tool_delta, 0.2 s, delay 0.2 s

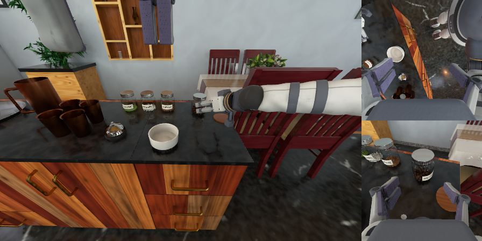R 129 252 490, -27 52 81, 95 2 31, 100. L -53 6 153, 0 100 0, -30 0 -95, 120. Camera 341, 0 56 83, 100 0 0

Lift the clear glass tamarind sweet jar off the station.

R495508532503513496500 L500500500500500523500
